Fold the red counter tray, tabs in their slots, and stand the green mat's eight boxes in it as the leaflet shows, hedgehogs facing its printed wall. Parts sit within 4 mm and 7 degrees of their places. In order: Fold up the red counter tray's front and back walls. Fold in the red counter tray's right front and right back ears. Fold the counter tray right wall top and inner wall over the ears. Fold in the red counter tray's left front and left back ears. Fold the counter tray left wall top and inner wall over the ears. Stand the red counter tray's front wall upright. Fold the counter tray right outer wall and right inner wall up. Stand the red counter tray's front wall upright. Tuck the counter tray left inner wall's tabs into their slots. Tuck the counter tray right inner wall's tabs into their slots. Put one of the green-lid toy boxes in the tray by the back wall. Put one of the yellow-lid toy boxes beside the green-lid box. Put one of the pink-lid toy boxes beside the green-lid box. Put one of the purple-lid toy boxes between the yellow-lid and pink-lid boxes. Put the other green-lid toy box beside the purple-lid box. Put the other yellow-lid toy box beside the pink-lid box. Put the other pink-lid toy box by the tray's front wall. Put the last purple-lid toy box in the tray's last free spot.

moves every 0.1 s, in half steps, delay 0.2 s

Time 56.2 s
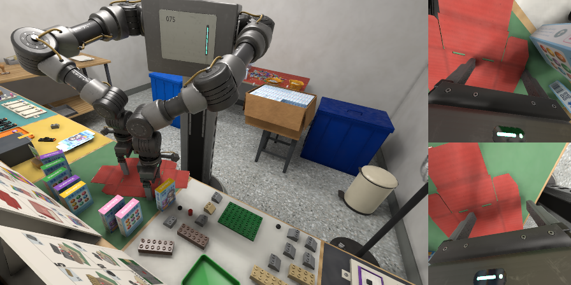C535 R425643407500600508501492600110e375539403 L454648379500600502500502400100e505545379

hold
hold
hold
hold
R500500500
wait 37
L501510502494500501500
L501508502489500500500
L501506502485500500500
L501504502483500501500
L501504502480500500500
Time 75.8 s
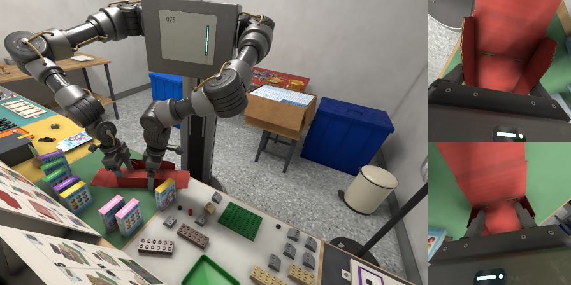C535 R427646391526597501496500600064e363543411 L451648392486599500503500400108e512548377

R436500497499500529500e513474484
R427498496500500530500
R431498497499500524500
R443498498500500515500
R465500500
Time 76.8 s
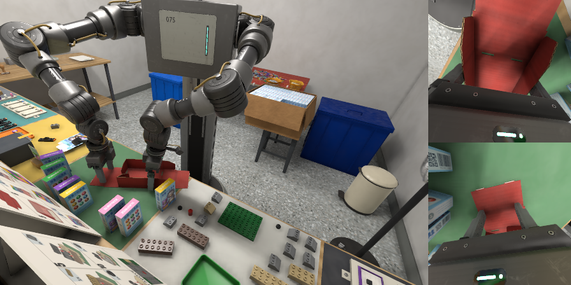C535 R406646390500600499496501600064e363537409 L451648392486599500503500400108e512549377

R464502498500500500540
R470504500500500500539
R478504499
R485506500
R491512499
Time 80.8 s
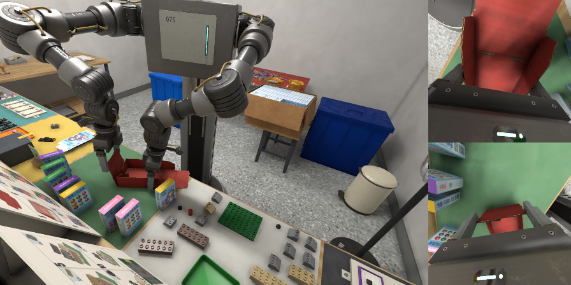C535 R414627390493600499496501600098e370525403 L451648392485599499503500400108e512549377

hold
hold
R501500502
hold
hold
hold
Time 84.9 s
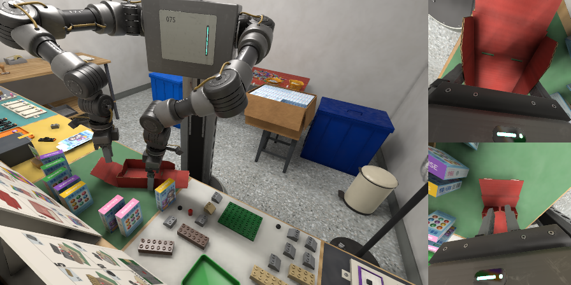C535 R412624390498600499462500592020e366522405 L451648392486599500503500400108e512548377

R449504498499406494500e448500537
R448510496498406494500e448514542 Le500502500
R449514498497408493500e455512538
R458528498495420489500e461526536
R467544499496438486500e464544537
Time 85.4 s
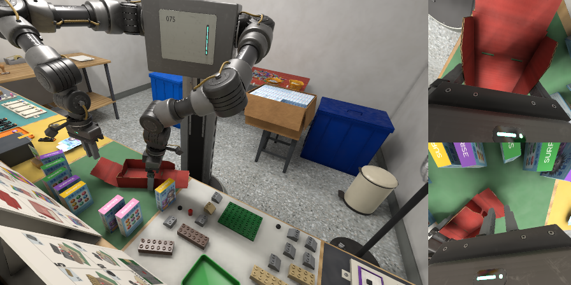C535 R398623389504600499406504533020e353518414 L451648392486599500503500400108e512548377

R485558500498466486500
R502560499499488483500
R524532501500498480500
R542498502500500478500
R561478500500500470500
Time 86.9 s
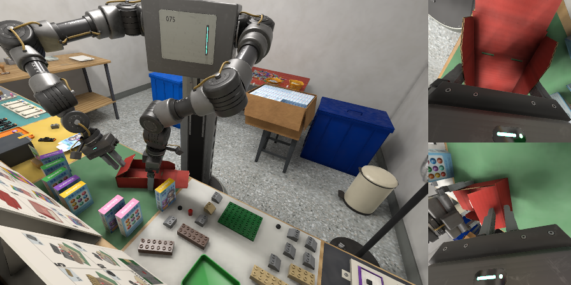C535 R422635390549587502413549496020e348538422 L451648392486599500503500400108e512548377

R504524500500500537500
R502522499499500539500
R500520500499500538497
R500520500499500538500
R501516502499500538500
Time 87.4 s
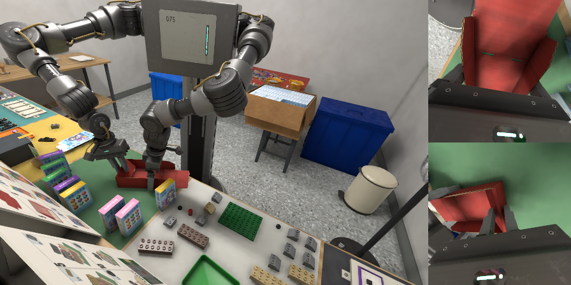C535 R423640390522598501403522496021e360537412 L451648392486599500503500400108e512548377

R500508500499500538500
R497498499498500536500
R497494497499500524500e560488472
R499496498
hold
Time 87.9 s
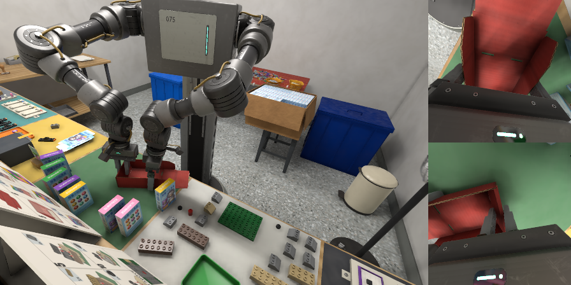C535 R422642390490599499401490496018e380537400 L451648392485599499503500400108e512548377

hold
R499498498498500501494
hold
R502498499500500500495
hold
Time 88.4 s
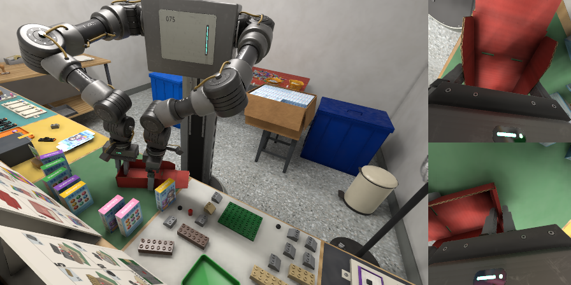C535 R422642390488599499401488496013e383536399 L451648392486599499503500400108e512548377

R506500499500500500497
hold
hold
R506502499500500500500
R504500498499500498497
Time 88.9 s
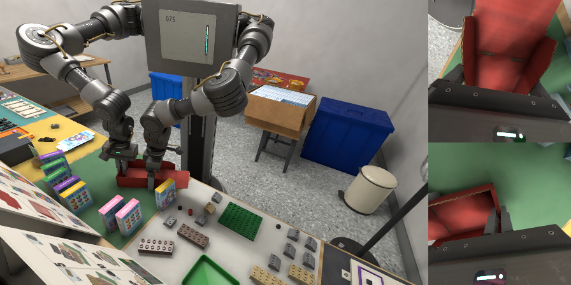C535 R421641390488599499401488496008e382535399 L451648392486599499503500400108e512548377

R504500498500500496500
R502500499499500494500
R500502500501500491500
R499502498501500491500
R499498498502500488500
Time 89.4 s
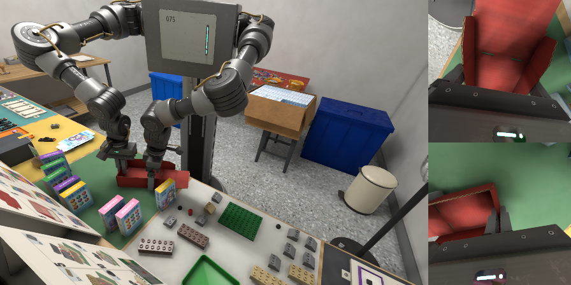C535 R422641390494600499400494496005e378535401 L451648392485599499503500400108e512548377

R499496498500500489500
hold
R500496500
hold
hold
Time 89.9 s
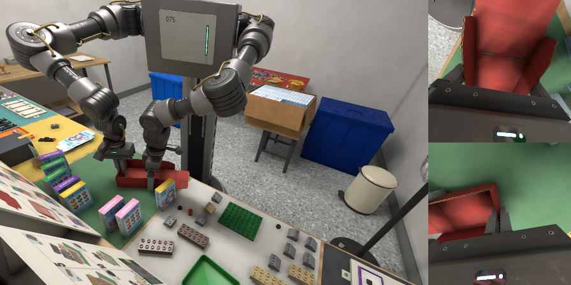C535 R421641390500600499400500496005e374536403 L451648391486599499503500400108e511548377

R500502500501500497507 L501504502502502499510
R500510500500500500500
R500514500
R500516500 L500502500501500502500
R500520500
R500524500
R500524500502500499507
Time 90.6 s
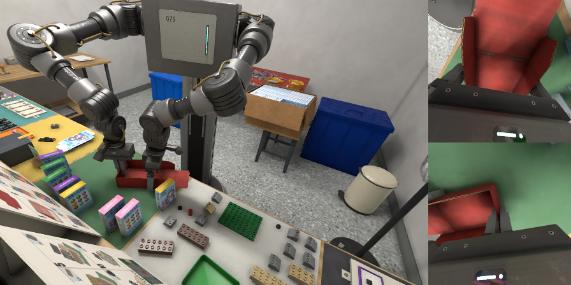C535 R421642390500600499400500496006e374536403 L451648392486599500503500400110e511548377

hold
R501510502
R501506502 L500500500
R501504502
R501502502500500500500
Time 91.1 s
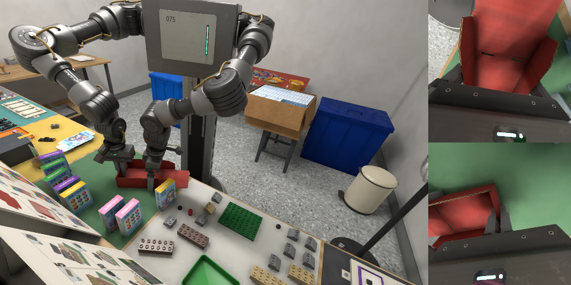C535 R421644390500600500400500496006e374538403 L451648392486599500503500400110e512548377

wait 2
L499498498500498500500
L501494497
L508486499500498496500
L520480500501498491500
L538482501502500488500
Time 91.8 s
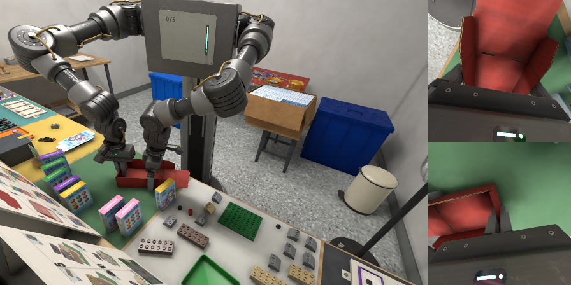C535 R421644390500600500400500496006e374538403 L451648391486599499504500400110e512548377

L553488501501500487500
L556498500501500487500
L551508502501500487500
L533516501
L516518502
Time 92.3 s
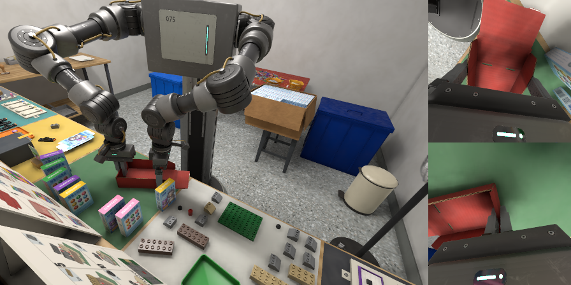C535 R422644390500600499400500496006e374538403 L461644392496600500505500400110e514545375

hold
hold
hold
hold
hold
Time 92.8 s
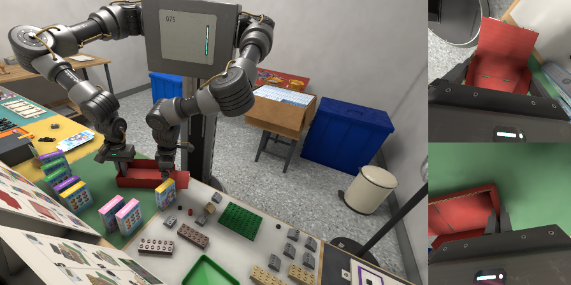C535 R422644390500600499400500496006e374538403 L466647392499600500504500400110e516546375

L497500499
hold
hold
hold
L498500501500500500460
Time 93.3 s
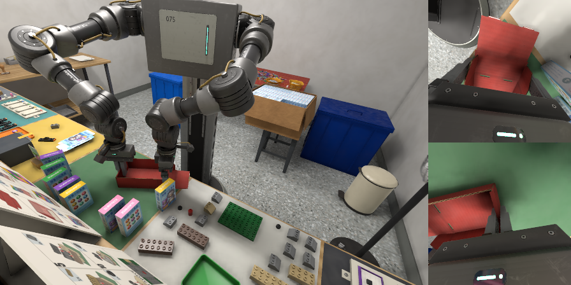C535 R422644390500600499400500496006e374538403 L466647392499600500504500400110e516546375

L497502499502500499460
L497502499502500499460
L497500499500500500464
L496500502
L494500501
L487500499500500504500
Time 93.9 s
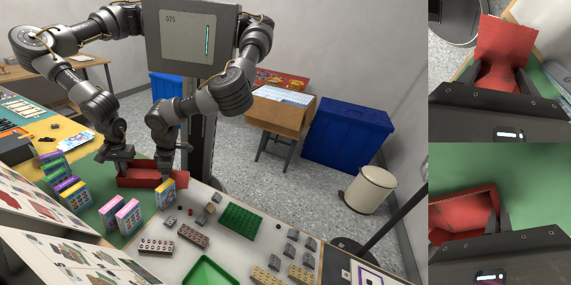C535 R421644390500600500400500496006e374538403 L465647392500600500504500400071e515546375

L480498500498500512500
L473498498499500518500
R500502500 L469498498500500522500
L465498500499500524500
L465498500499500524500
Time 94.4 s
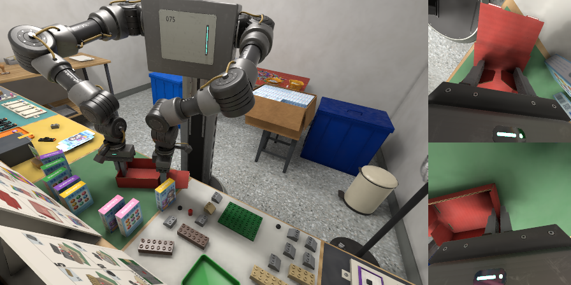C535 R421644390500600500400500496006e374538403 L462647392493600500504500400064e517547375

L467498499500500520500
L475498498499500513500
hold
L501500502
L523500503500500489500
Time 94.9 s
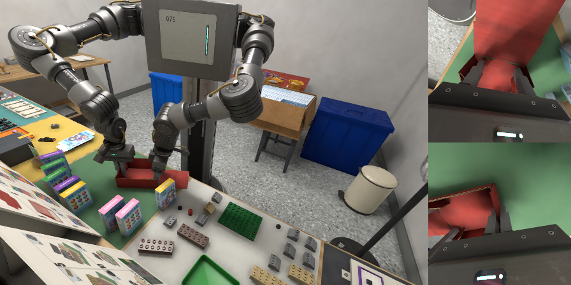C535 R421644390500600500400500496006e374538403 L454647391475597499504500400064e523550374

L546500502501500478500e481480497
L565500500503500471500e479474496
L572498502502500469500
L569498503501500476500
L558498504500500485500
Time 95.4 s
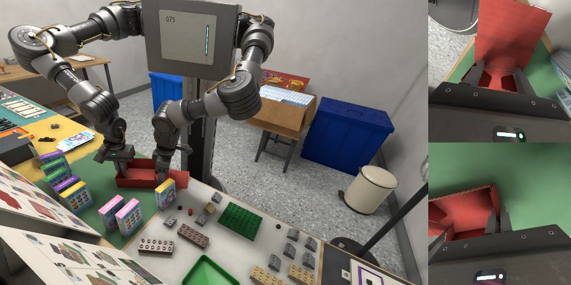C535 R421644390500600499400500496006e374538403 L462647392487599500504500400064e521547374

L535500500
L513500499
L502500499501500497500
hold
hold
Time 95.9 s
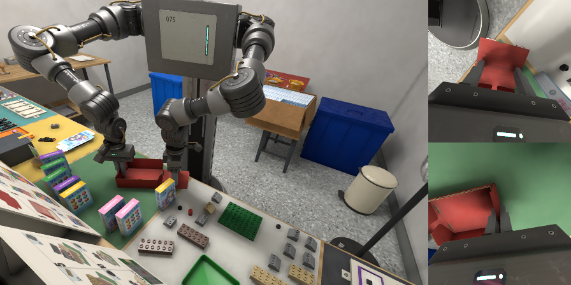C535 R421644390500600500400500496006e374538403 L473646392499600500504500400064e522546373

hold
hold
hold
L501500502
hold
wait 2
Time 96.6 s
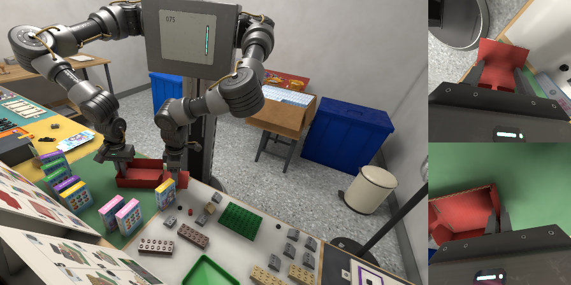C535 R421644390500600500400500496006e374538403 L473646392500600500504500400064e522546373

L515500500500500500540
L530500500500500500540
L535502500500500500540
L530502500500500500530
L522504501
L515506500
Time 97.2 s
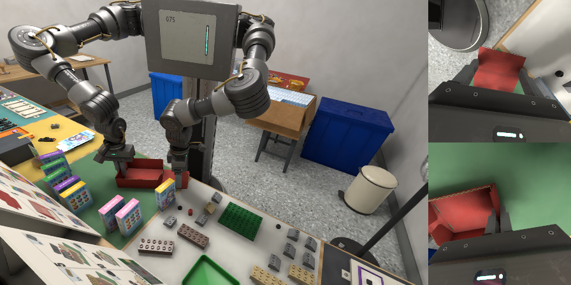C535 R421644390500600500400500496006e374538403 L478646392500600500504500400094e526546372

L507512501
L503512501
L500508500
hold
hold
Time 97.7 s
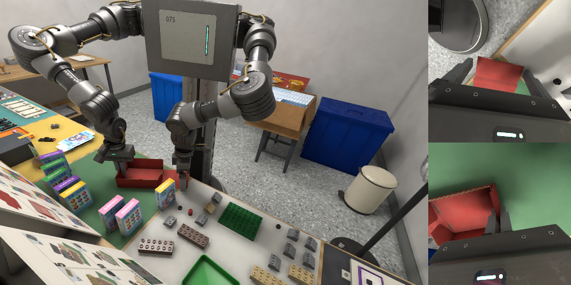C535 R421644390500600500400500496006e374538403 L482648393500600500504500400110e529547372

L500502500500500500497
hold
hold
L500502500501500502497
hold
L500502500502500499497
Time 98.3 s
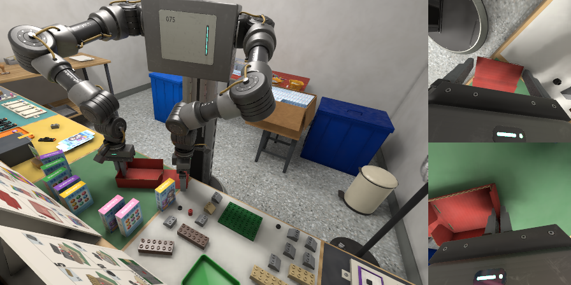C535 R421644390500600500400500496006e374538403 L482649393500600500504500400107e529547372

hold
L501502502502500499497
hold
L501502502501500502497
hold
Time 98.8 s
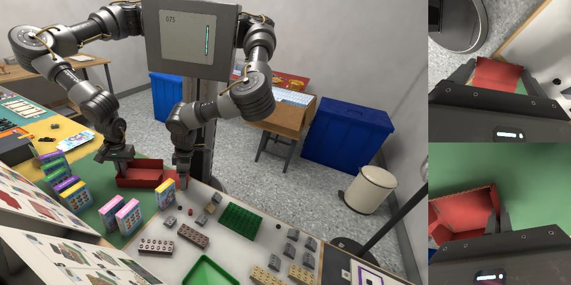C535 R421644390500600500400500496006e374538403 L482649393500600500504500400099e529547372

hold
hold
hold
L500488500501500491500e471482499
L498474501502500484500
L491460499501502478500
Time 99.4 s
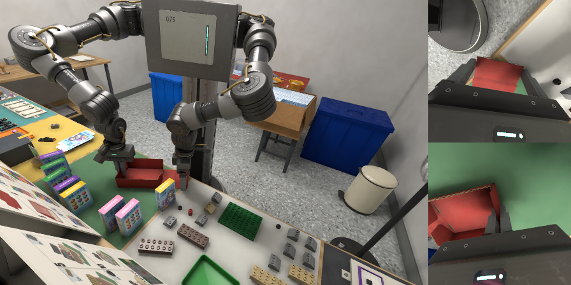C535 R421644390500600499400500496006e374538403 L482649393499600500505500400098e530547372

L485452500501502478500
L474446500502500484500e436454508
L467448499502500490500e442444507
L458452498499500498500e453448507
L451458497499500507500e471460504
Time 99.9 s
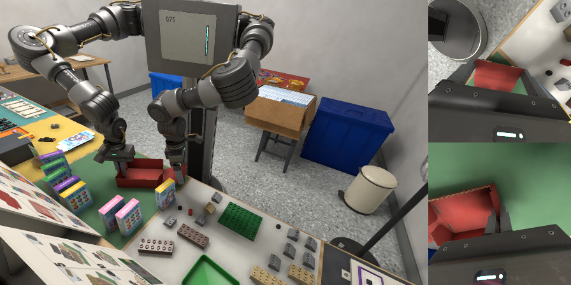C535 R421644390500600499400500496006e374538403 L479638393517599501505500400099e515538373

L446466497500500515500
L451474497500500520500
L471486497500500515500
hold
L497498499
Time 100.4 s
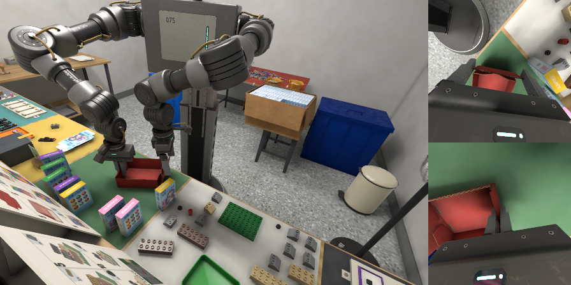C535 R421644390500600499400500496006e374538403 L467628392510600501505500400099e509529373

hold
L498500501500500500511
hold
hold
hold
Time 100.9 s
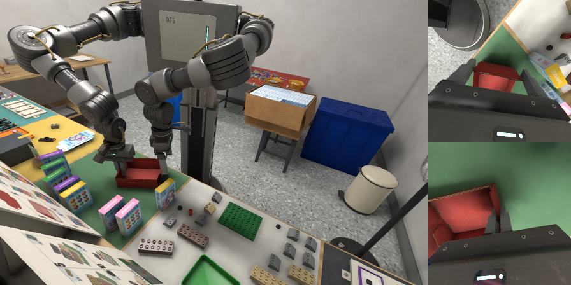C535 R421644390500600499400500496006e373538403 L466628392507600500504500400103e510528373

hold
hold
hold
L515486500502538504460
L530474500501576508460
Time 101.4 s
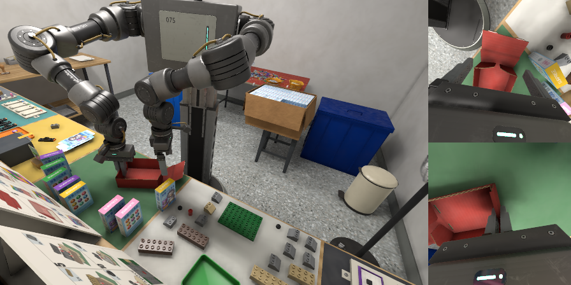C535 R421644390500600499400500496006e374538403 L466628392507600501504500400110e510529373

L538472501502592510460
Re501502502 L539478501502592510460e549464483
Re501504502 L544490501501592508460e550472485
Re504498498 L548504501499592507460e548486486
L551512502496592506464e552496489
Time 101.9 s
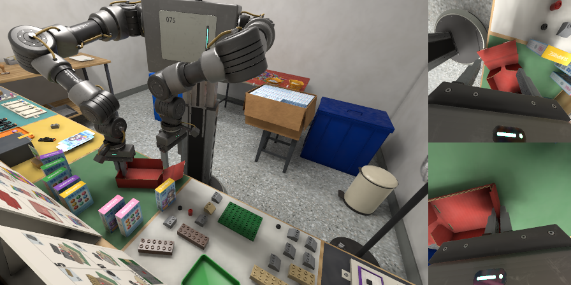C535 R421644390500600499400500496006e374538403 L473623392500600500447500415071e519522370

L550512500496590506500e554500490
L544526501496578510500e562518493
L534544503497562514500e564538497
L516558502498536516500
L497560499498512516500
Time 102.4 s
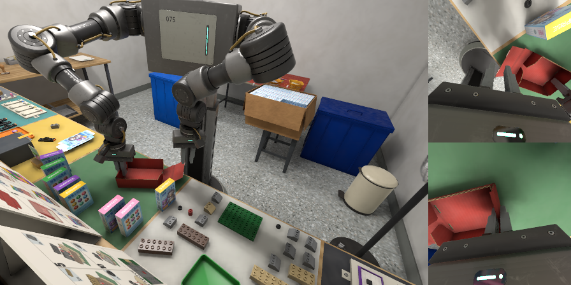C535 R421644390500600499400500496006e374538403 L485626393493600499402493480020e533521367

L478536499499500518500
L458500498499500522500
L438478498498500531500
L429476497499500538500
L427480496500498535500e526524504
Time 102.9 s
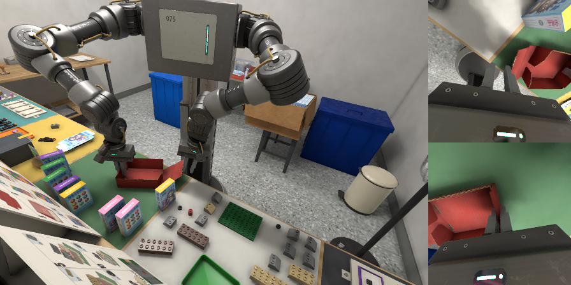C535 R421644390500600499400500496006e374537403 L483635393476597499403476496020e544533368

L429486496498498527500e502524504
L435498500499500518500e486526504
L444508500499500513500
L458516498
L471522497500500500500
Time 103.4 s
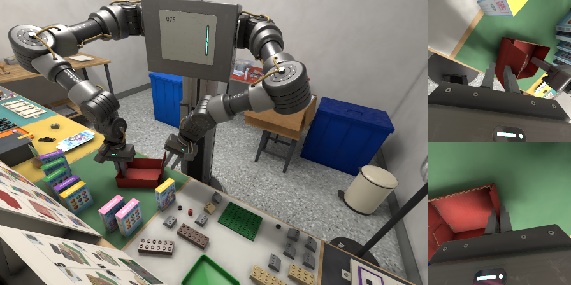C535 R421644390500600499400500496006e374537403 L465632392452588498412452496020e548539369

L480526500502500488500
L488528498501500478500
L494526501500500470500
L496524500500500463500
L500520500501500461500
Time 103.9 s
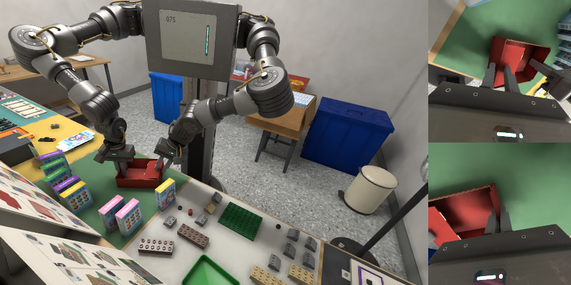C535 R421644390500600499400500496006e374537403 L457637392456590499410456496020e537542370

L502518499501500461500
L502518499501500462500
L502514499501500462500
L504504498501500461500
L504494500500500463500e424502537
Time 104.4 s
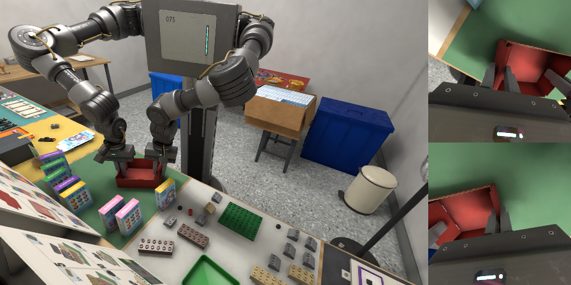C535 R421644390500600499400500496006e374537403 L457642392488599500401488496020e513539374

L503492501501500478500
L503496501501500491497
L502500499499500498509
hold
L500500500
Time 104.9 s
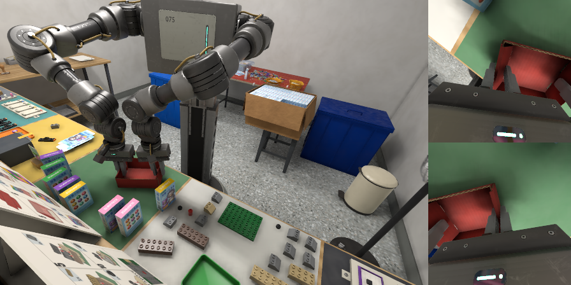C535 R421644390501600499400501496006e374537403 L457642392512599501401512496021e498539380

hold
hold
hold
L500500500500500500494
L502500499
hold
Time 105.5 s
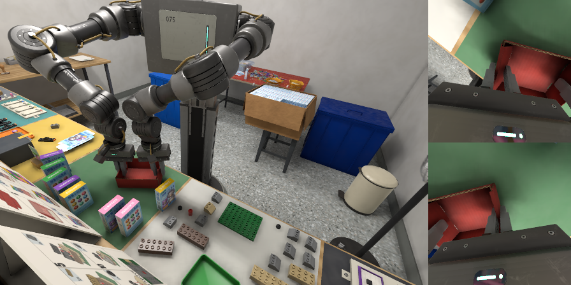C535 R421644390500600499400500496006e374537403 L458642392512599500401512496020e498539380

L500500500500500500495
hold
L496500502500500500497
hold
hold
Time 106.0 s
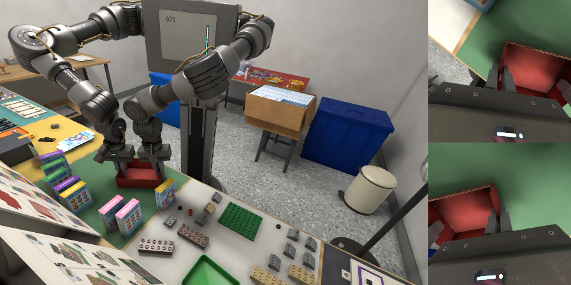C535 R421644390500600499400500496006e374537403 L458642392512599500401512496009e498539380

L496500500501500502497
L496498502500500504500
L498500501501500508500
L500500500500500511500
L502500499500500511500
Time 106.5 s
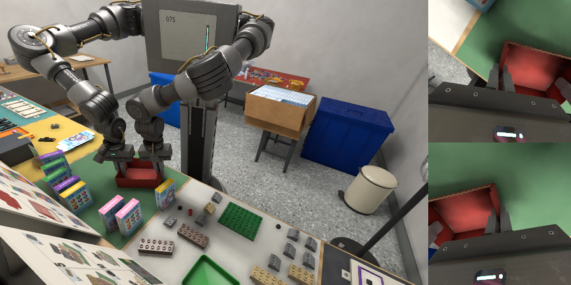C535 R421644390500600500400500496006e374537403 L458641392508600500400508496007e501538379

L502498499500500511500
L500498500500500511500
hold
hold
L498496501
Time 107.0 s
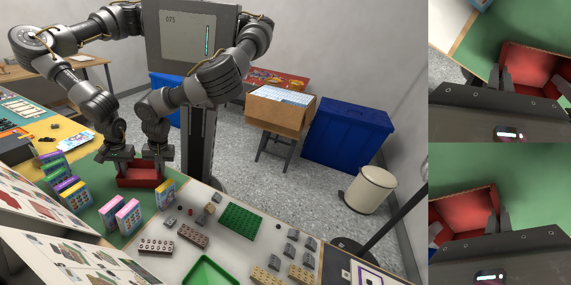C535 R422644390500600500400500496006e374537403 L459641392500600500400500496005e507539376

hold
L500500500501500502507
L500508500500500500500
L500514500
L500516500
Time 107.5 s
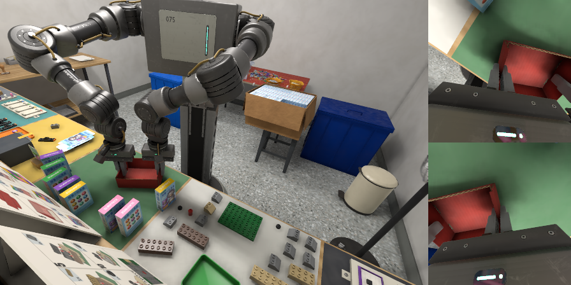C535 R421644390500600500400500496006e374537403 L459642392500600500400500496005e507539376

L500522500
L500526500
L500524500
L500522500
L500516500503500501507
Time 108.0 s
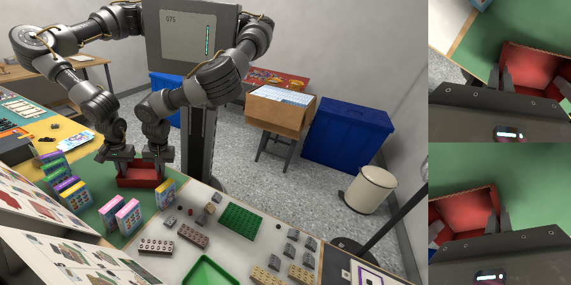C535 R421644390500600499400500496006e374537403 L459643392500600500400500496006e507540376

L500508500
L500506500
L500504500500500500500
hold
hold
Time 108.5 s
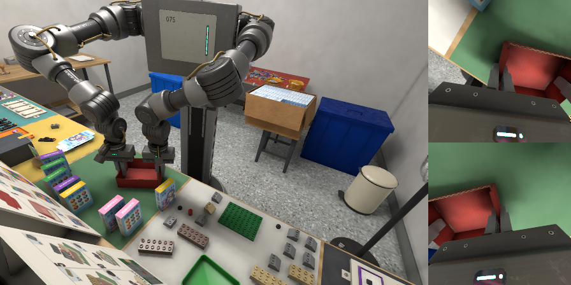C535 R421644390500600499400500496006e374537403 L459644392500600500400500496006e507541376

R500502500500500500537 L500504500500500500537
hold
hold
hold
hold
hold
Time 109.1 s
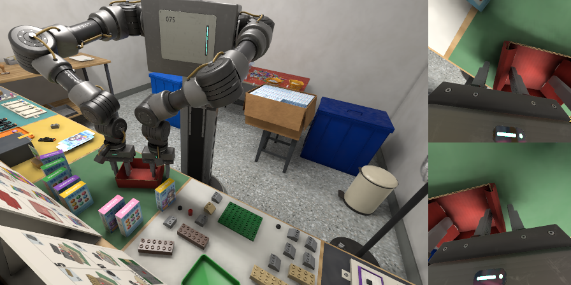C535 R421644390500600500400500496041e374538403 L458644392500600500400500496043e507541377

R500494500 L500492500
R498462501 L500456500
R500426500 L500418500
R500408500 L503398501
R498408501 L507398501
R481414497502506499500e479430507 L533408495e535428481
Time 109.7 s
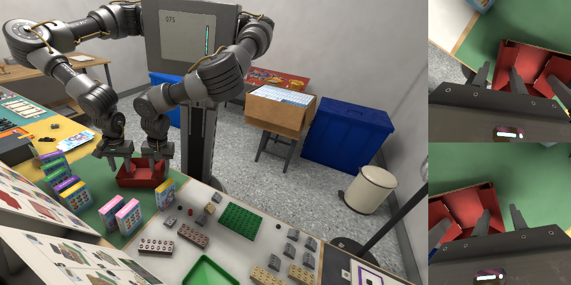C535 R421636390500600499400500496043e372532403 L458636391500600500400500496043e508535375

R459424491502516499500 L564420488e563430475
R428454485500526500500 L597448483
R404484480500534500500 L620472480
R392502476500538500500 L626486479
R390508475500540500500 L628486478
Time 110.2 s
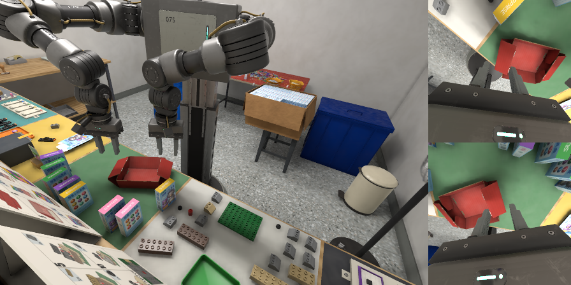C535 R413616388500600499400500506043e363516407 L471613389499600500400499496043e521518369

R386508477500540500500 L630486478e631478501
R391508479501538502500 L628486478
R400506479501536502500 L628486478
R417506483500530500500e477502527 L626488479
R443504487500522500500e483498516 L613490480
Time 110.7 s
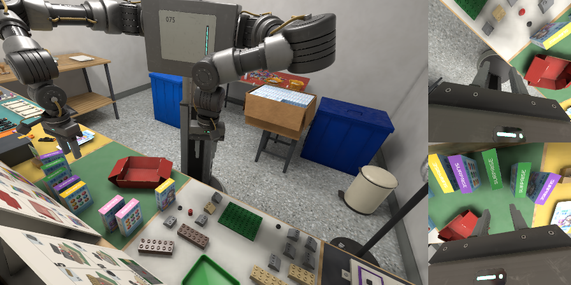C535 R384617382500600500409500541043e347517420 L504609384500600500400500496043e556513368

R464502491498514501500e493496509 L595490484
R481502495e495498504 L568492491
R491500499500502500500e499500503 L541494494
Re498500501 L520498496
L508500499
